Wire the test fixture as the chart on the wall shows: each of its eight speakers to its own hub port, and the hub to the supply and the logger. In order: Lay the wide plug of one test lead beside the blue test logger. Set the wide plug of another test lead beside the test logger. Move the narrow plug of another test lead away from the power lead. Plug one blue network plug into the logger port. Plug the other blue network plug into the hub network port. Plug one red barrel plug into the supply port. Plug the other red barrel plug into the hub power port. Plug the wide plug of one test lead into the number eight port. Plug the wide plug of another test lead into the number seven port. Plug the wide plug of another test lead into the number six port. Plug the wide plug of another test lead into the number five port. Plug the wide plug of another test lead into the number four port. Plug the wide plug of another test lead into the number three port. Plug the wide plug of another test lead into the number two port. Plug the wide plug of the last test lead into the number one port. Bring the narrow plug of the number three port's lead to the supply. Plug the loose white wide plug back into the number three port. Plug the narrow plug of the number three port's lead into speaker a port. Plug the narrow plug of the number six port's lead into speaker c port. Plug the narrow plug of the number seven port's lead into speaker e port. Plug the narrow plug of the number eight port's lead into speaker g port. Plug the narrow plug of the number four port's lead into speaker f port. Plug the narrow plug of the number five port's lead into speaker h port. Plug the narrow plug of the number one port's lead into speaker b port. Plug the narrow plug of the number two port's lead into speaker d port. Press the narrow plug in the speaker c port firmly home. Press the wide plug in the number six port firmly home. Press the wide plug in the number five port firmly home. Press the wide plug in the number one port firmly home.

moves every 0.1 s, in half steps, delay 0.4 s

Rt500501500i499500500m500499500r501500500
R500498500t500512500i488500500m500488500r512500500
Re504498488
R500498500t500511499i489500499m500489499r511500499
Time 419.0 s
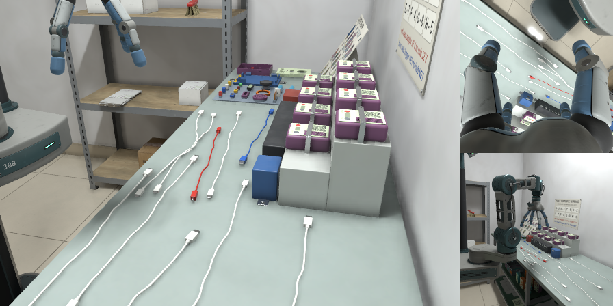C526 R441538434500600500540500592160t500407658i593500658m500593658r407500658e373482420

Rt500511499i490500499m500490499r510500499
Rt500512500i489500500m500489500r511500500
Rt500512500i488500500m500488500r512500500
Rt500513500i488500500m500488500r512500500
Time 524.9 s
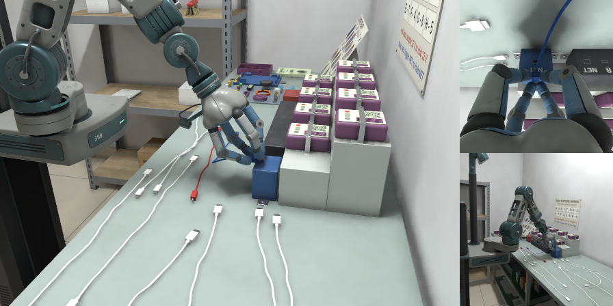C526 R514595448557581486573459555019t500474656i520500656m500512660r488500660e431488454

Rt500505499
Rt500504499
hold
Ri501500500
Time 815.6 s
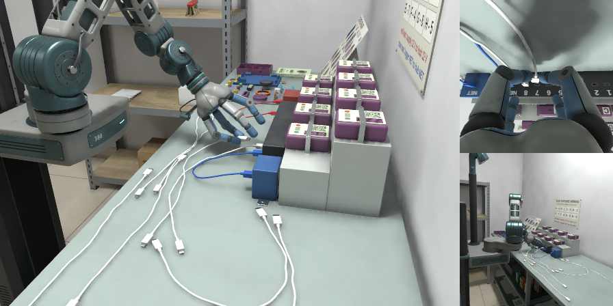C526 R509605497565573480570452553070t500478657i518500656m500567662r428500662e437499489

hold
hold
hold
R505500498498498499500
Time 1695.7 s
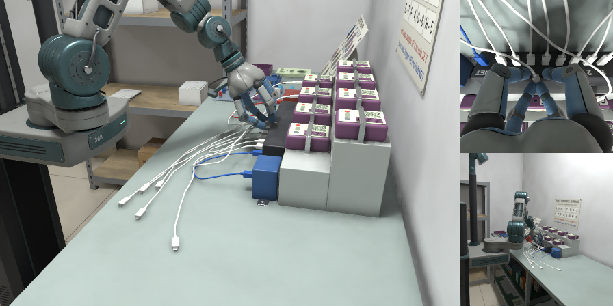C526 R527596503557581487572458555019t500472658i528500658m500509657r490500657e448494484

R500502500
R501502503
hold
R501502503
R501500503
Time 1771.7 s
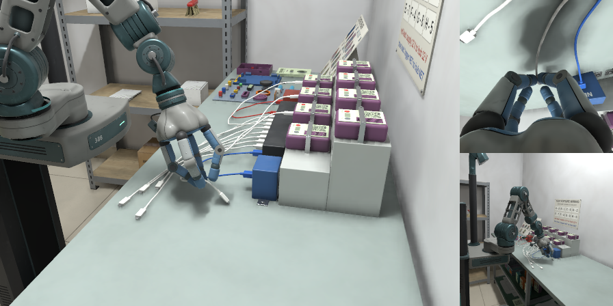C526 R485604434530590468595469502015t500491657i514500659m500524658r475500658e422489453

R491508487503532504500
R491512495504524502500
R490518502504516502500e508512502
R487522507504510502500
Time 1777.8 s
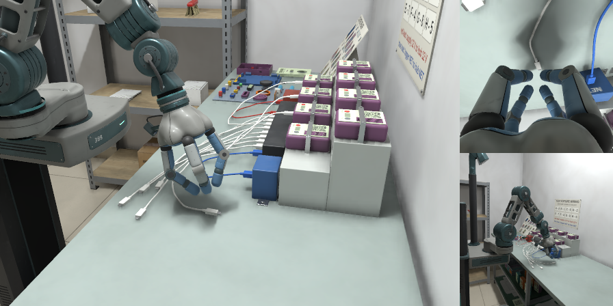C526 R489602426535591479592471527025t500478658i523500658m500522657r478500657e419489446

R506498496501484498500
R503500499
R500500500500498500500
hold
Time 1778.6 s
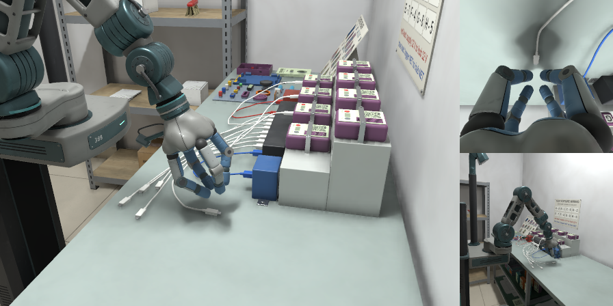C526 R493602425541591490579470553025t500478658i523500658m500522658r478500657e418490442

R494500504500508500500
R496500503500506500500
hold
R500500500
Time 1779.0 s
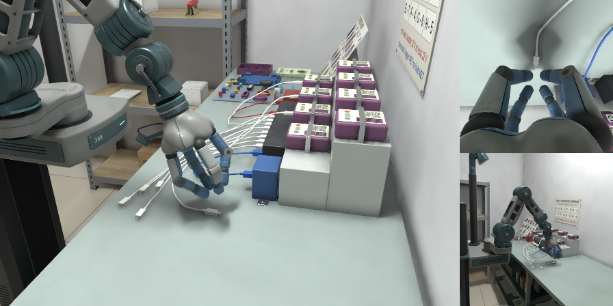C526 R492602425541591489581470550025t500478658i523500658m500522658r478500657e418489442

hold
hold
R500506500497500501500
R500514500495500502500
R502524501491500504500e518514505
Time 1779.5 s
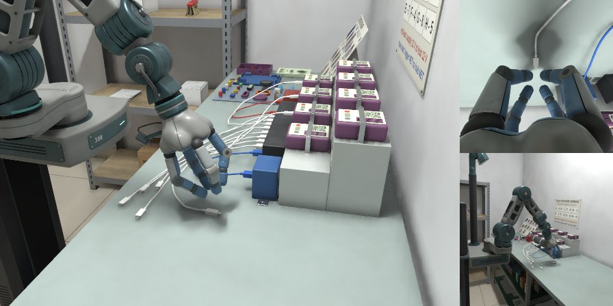C526 R491602425541591487582470548025t500478658i523500658m500522658r478500657e418489443

R500532500489500503500e525516508
R500534500492500503500
R502532501494500504500
R500526500
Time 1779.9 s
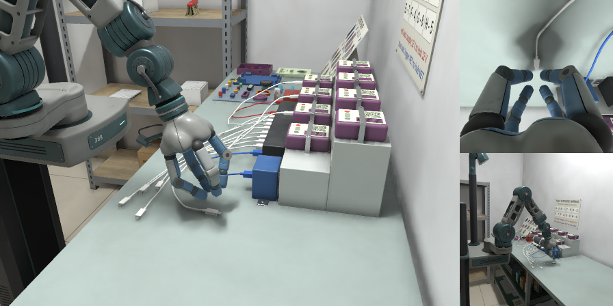C526 R491604425540591485583472549025t500478658i523500658m500522658r478500657e419490443

R499516502
R497510501
R500506500
hold
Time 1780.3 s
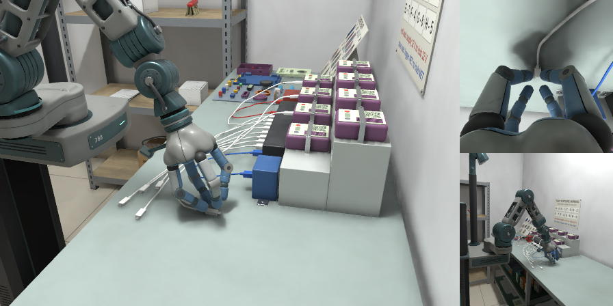C526 R492611425537591480583477550025t500478658i523500658m500522658r478500657e426494445

hold
hold
Rt500505500i494500500m500495500r505500500
hold
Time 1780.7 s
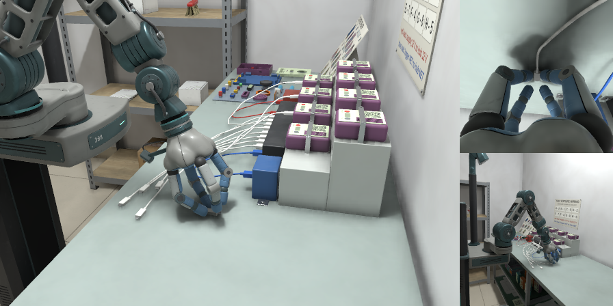C526 R491613425537591480583477550025t500478658i523500658m500522658r478500657e427494445

Rt500506500i494500500m500495500r505500500
Rt500506500i494500500m500495500r505500500
Rt500506500i494500500m500495500r505500500
Ri494500500m500495500r505500500
Rt500500499i498500499m500495500r505500500
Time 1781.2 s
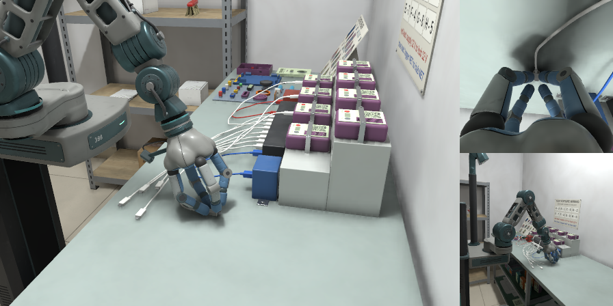C526 R491613425537591480583477550017t500482658i518500658m500518658r482500657e427494445

Rm500495500r505500500
Rm500494500r506500500
Rt500503499i497500499m500497499r502500499
Rt500506498i492500497m500493496r507500496
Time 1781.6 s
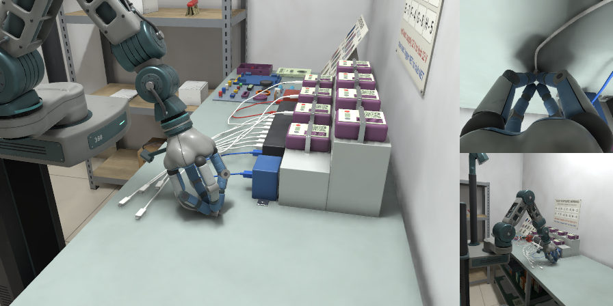C526 R491613425537591480583477550008t500486659i514500659m500512658r488500658e427494445

Rt500509496i487500494m500488492r511500493
Rt500510495i485500493m500486492r513500492
Rm500487492
Ri486500492
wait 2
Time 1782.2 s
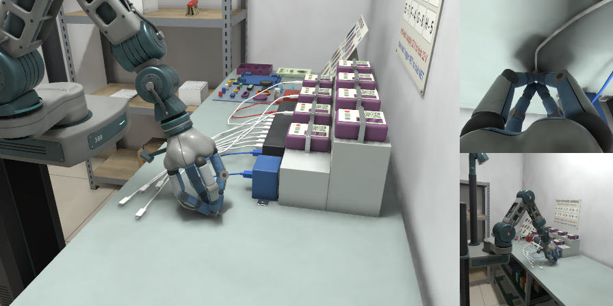C526 R491613425537591480583477550006t500485658i514500658m500510658r490500658e427494445

R500498500
R500494500
R500482500
R500472500
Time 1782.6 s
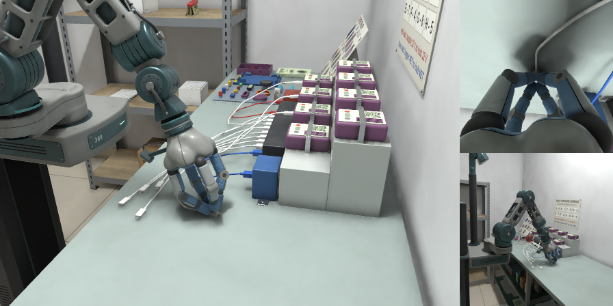C526 R491613425537591480583477550005t500485658i514500658m500510657r490500657e427494445

R501456507502500501500
R501444516505500503500
R502434530510498507500
R505428539512496511500
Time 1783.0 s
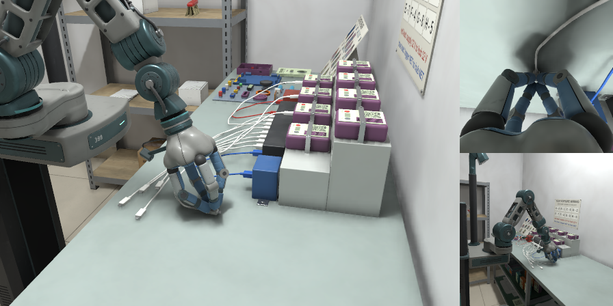C526 R491611425537591480583477550005t500485658i514500658m500510657r490500657e426493445

R509422543514496512500
R517418542512496513500
R530420542509496513500
R543430542507498513500
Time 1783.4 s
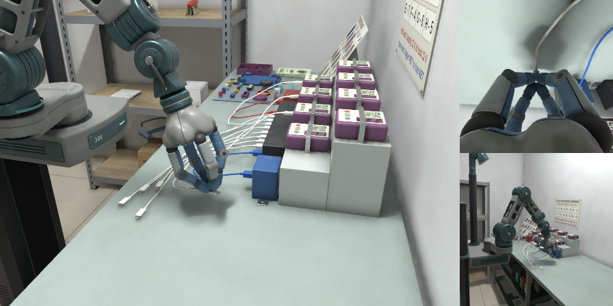C526 R491598430534593485584477550005t500485658i514500658m500510657r490500657e416487446

R554462543506498514500
R560498546505496516500
R559534539503496515500
R552556531503498513500
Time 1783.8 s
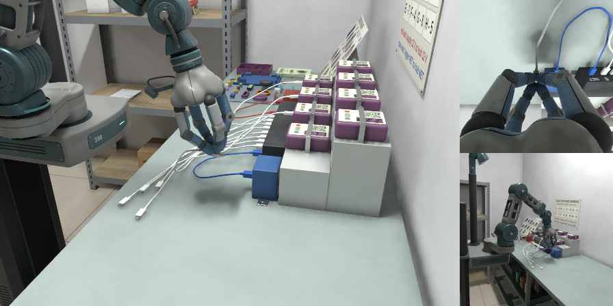C526 R496581439526596493584481550005t500485658i514500658m500510657r490500657e415485448

R544560516501500507500e569534506
R536552505501500503500
R523538498
R515526497
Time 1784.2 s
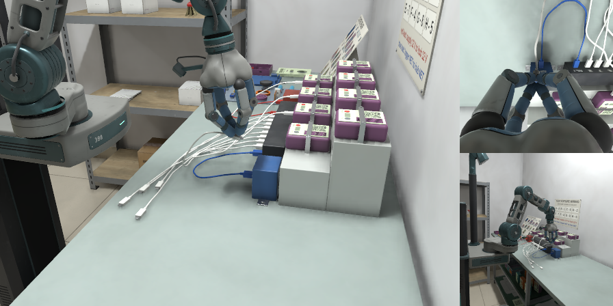C526 R506581447517598496585488552005t500485658i514500658m500510657r490500657e429488449

R508518497
R503512499
R500508500
R499506502
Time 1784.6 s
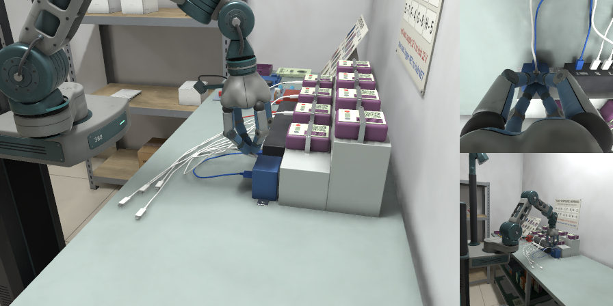C526 R514592449513599497585491552005t500485658i514500658m500510657r490500657e441494450

hold
R500502500
hold
hold
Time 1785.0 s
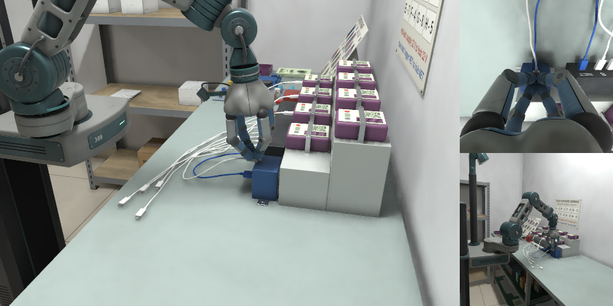C526 R515595449513599497585490552005t500486658i514500658m500510657r490500657e443495450

Rt500497499i502500500m500488493
hold
hold
Rt500497499i502500500
Rt500497499i502500500
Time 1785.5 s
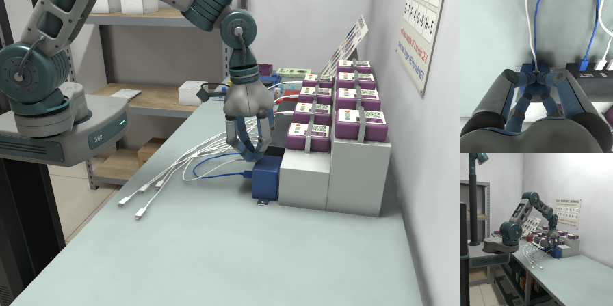C526 R515595449513599497585490552005t500486658i514500658m500510657r490500657e443495450

Rt500497499i502500500
Rt500495501i502500500
Rt500494501i502500500
Rt500494501i502500500
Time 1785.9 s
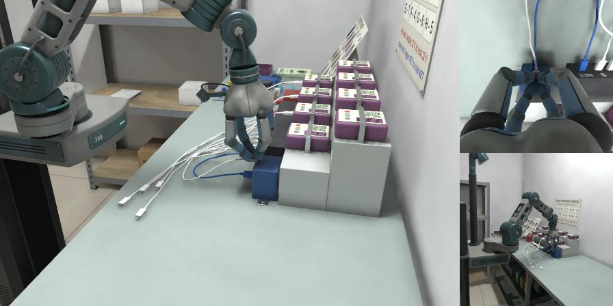C526 R515595449513599497585490552009t500481656i516500658m500509657r490500657e443495450

Rt500494501i502500500
Ri502500500
Rt500498500i502500499
Ri502500500
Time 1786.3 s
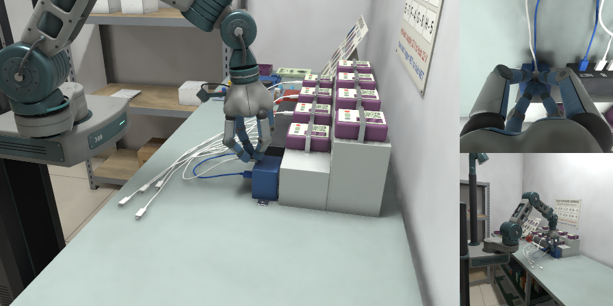C526 R515595449513599497585490552016t500475657i518500658m500509657r490500657e443495450

Rt500501500i502500500
Ri502500500
hold
Ri502500500
Ri502500500
Ri502500500
Ri502500500
Ri502500500
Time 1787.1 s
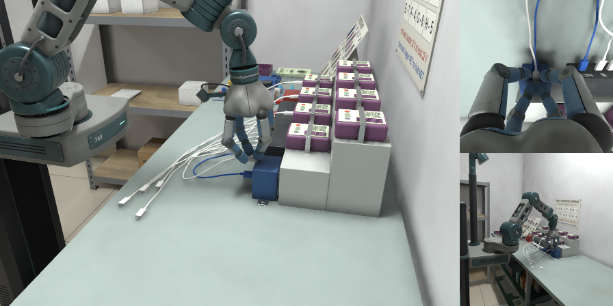C526 R515595449513599497585490552018t500472658i523500657m500509657r490500657e443495450

Ri502500500
Ri503500500
Ri503500500
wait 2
R500500500498500495500
R497502501497500489500
R496502500495500479500
R496504500494500472500
R495504502492500467500
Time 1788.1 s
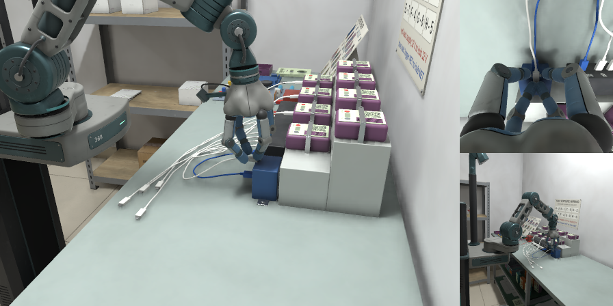C526 R515595449514599497585490552018t500472658i528500658m500509657r491500657e442495450

R495504502490500466500
R496504500492500467500
R496504500493500470500
R497504501494500477500
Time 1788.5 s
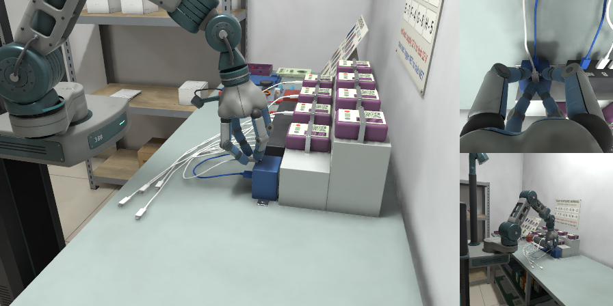C526 R514596449527596494583480552018t500472658i528500658m500509657r491500657e437493451

R497502501495500484500
hold
hold
hold
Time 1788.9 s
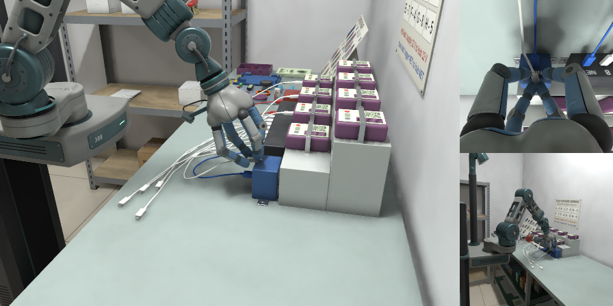C526 R514596449551585488575463554018t500472658i528500658m500509657r490500657e428491453

hold
R500502500
hold
hold
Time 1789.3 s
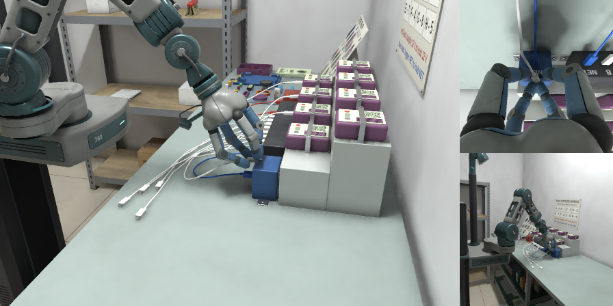C526 R514596449555582486573460555018t500472658i528500658m500509657r490500657e428491454

R500502500
hold
hold
Rt500506500
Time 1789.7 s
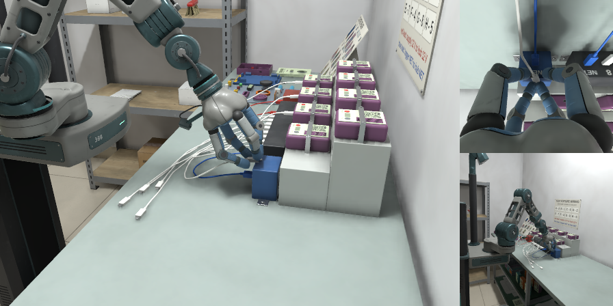C526 R514597449555582486573460555018t500472658i528500658m500509657r490500657e428491454

hold
Rt500507499
Rt500507499
Rt500507498
Rt500505499
Rt500500499
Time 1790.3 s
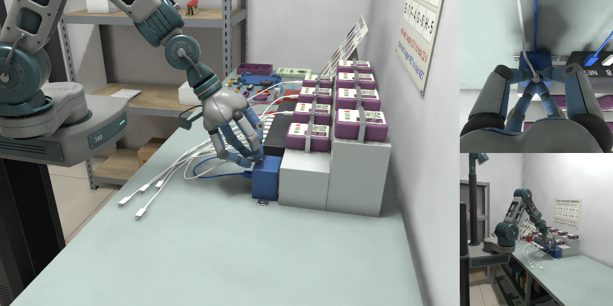C526 R514597449555582486573460555014t500476658i528500658m500510657r491500657e428491454

Rt500495501
Rt500491501
Rt500494501
Rt500499500
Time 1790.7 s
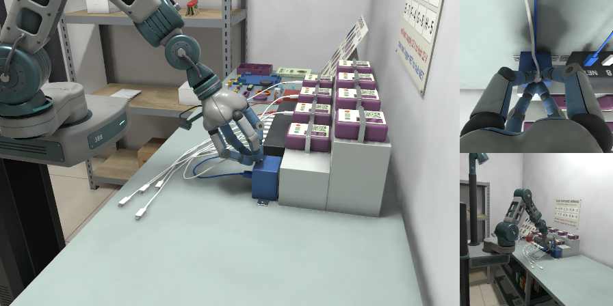C526 R514597449555582486573460555008t500482657i528500658m500510657r491500657e428491454

Rt500502500
Rt500503500
R501502503
Rt500501500
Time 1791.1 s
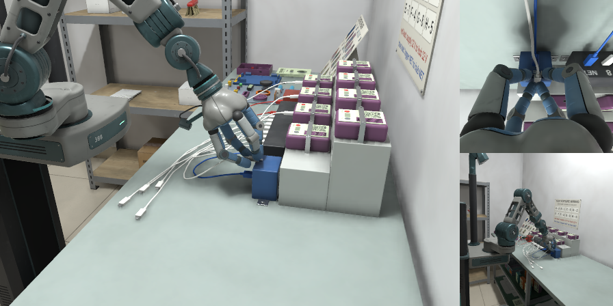C526 R514597449555582486573460555014t500477658i528500658m500510657r491500657e428491454

hold
R500502504
hold
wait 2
Rt500505500i495500500m500496500r499500500
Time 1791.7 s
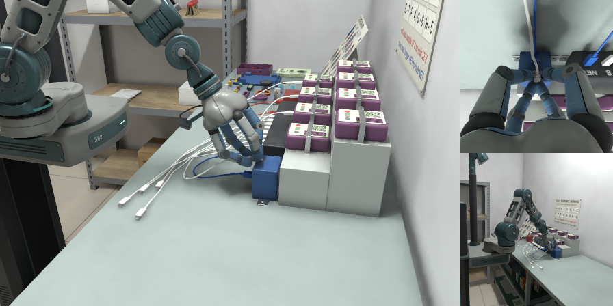C526 R514597449555582486573460555012t500478658i528500658m500509657r490500657e428491454

Rm500497500
Rt500505500i495500500r499500500
R502502501t500500499i495500500
Rt500502499i499500500m500498499
Rt500511494i485500493m500484490r516500491
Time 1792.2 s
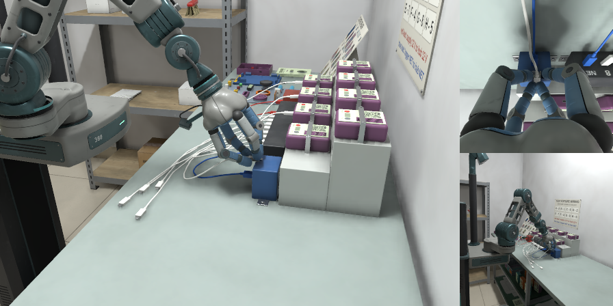C526 R514597449555582486573460555010t500480658i526500658m500510658r489500658e428491454

Rt500521489i472500483m500470479r530500480
Rt500526484i463500475m500462469r538500471
Ri465500476
Ri466500477r535500472
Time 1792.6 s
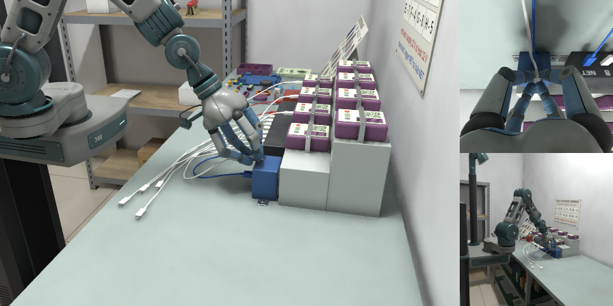C526 R514597449555582486573460555009t500482657i523500658m500509658r487500658e428491454

Rt500519490m500499497r497500499
Rm500507500r493500500
Rm500512504r485500506
Rm500516506r484500506
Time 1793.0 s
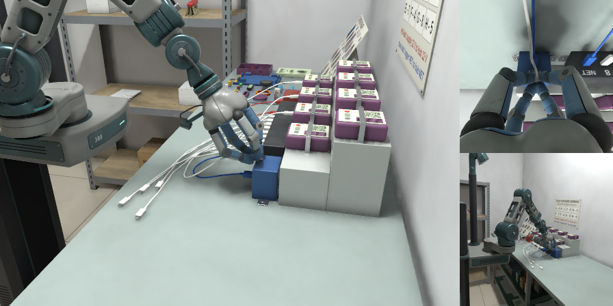C526 R514597449555582486573460555005t500484656i520500656m500509658r491500656e428491454

Rm500516505r484500505
Rm500516504r484500504
Rt500516491i470500480m500517503r484500503
Ri470500481m500517503r483500503
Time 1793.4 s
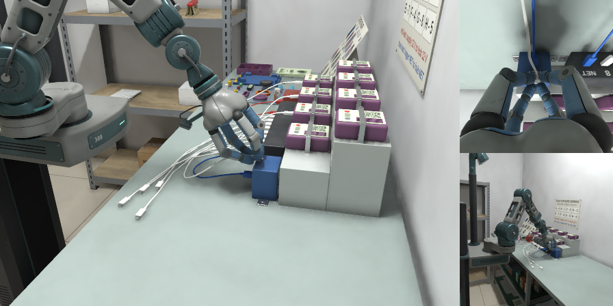C526 R514597449555582486573460555010t500485656i520500656m500514658r484500658e428491454

Rm500517502r483500502
Rt500516492m500517501r483500501
Rm500517500r483500500
hold
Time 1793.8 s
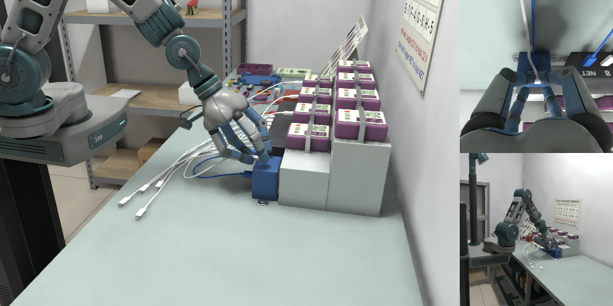C526 R514597449555582486573460555030t500485656i520500656m500534664r464500664e428492454

hold
R497498501
R495494502
R486488502
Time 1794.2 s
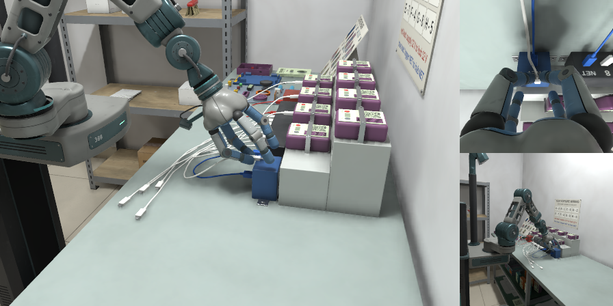C526 R514597449555582486573460555053t500485657i520500656m500557666r441500666e428492454

R478484504
R472478515501500498500
R473476527500500496500
R490476546497502492500
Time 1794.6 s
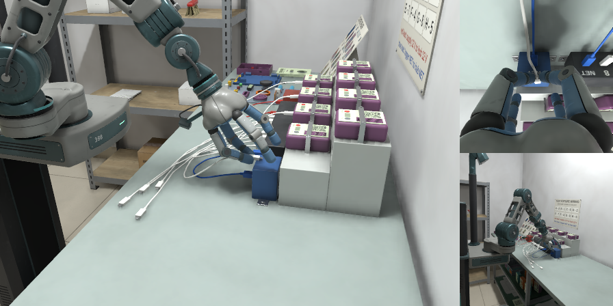C526 R513596450555582486573460555057t500485657i520500656m500561666r437500666e428491454

R509478561497502489500
R528486564496502487500
R536492552497502487500
R533496532497500492500
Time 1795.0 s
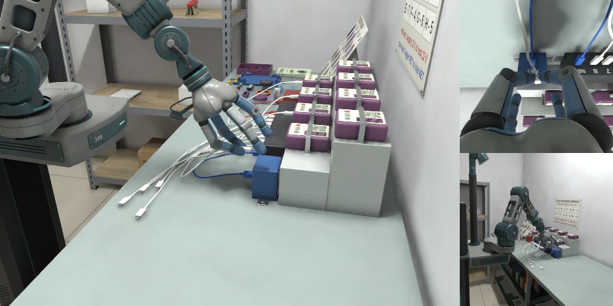C526 R508592453557581486573458555057t500485657i520500656m500561666r437500666e421488454

R523500512
R513502502
hold
hold
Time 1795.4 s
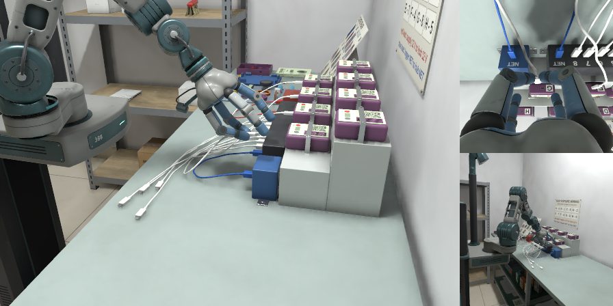C526 R513588465563576484570453555057t500485657i520500656m500561666r437500666e424489461

hold
Rm500506498r494500498
hold
Rm500506498r494500498
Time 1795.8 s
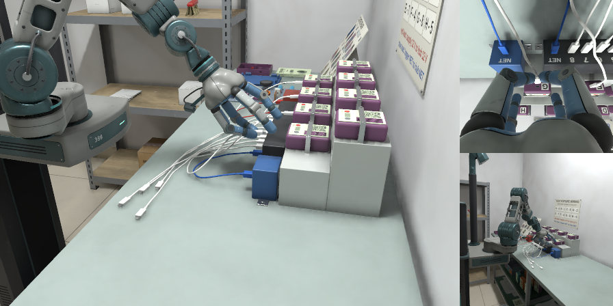C526 R516589466564575483569453555057t500485657i520500656m500561666r437500666e427490462

Rm500506497r492500497
Rm500506497r491500497
Rm500506497r490500497
hold
hold
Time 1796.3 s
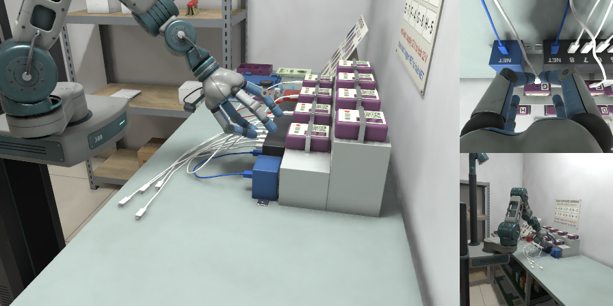C526 R516589466564575483569453555063t500485657i520500656m500567664r431500664e427490462

hold
R507500499503502499500
R515500497507504499500
R527500491513506502500e510510489
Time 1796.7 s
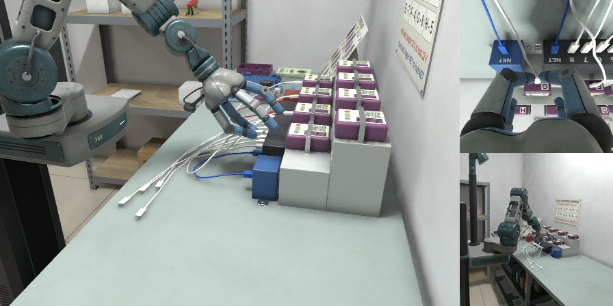C526 R516589466564575483569453555069t500485657i520500656m500573661r421500661e427490462

R536500487515508501500
R536502487515506501500
R531502491511504501500
R522500493506502501500
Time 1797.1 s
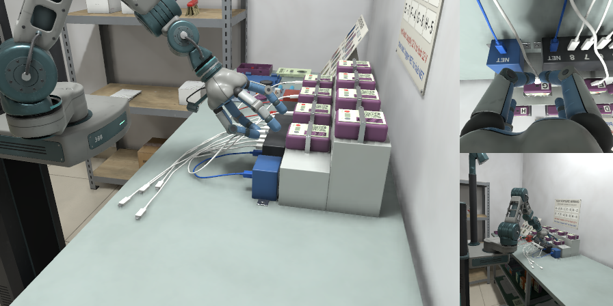C526 R519589466564576485570451551070t500485657i520500656m500574660r420500660e428491461

R513498497503502499500
hold
hold
hold
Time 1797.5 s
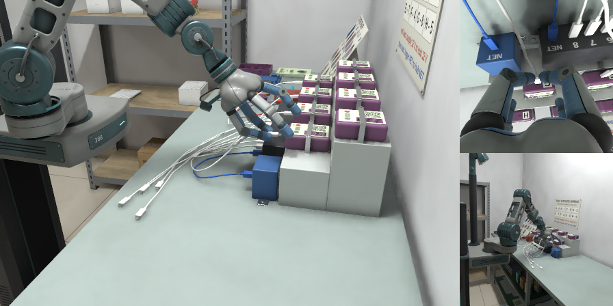C526 R526589464563577489573447544070t500485657i520500656m500574660r420500660e432492459

hold
R503500499496500500500
R505502498492500503500
R509502500492500503500
R510500498495500502500
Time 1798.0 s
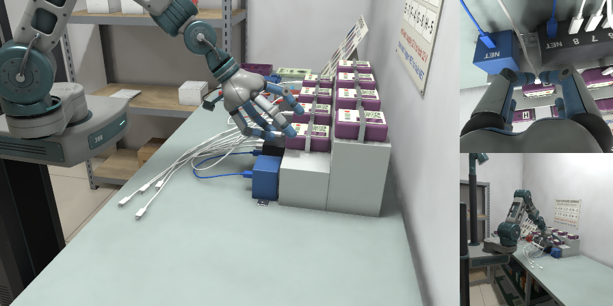C526 R527589464563577489573447544070t500485657i520500656m500574660r420500660e432492459

R509500496
R508498497
R510498498
R510498498
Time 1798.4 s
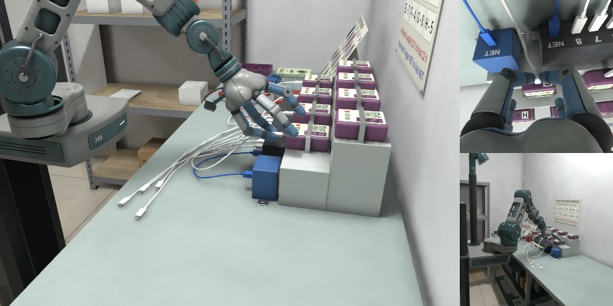C526 R528589463562577486573450546070t500485657i520500656m500574660r420500660e434493460

R512498499
hold
R512498499
R510498498
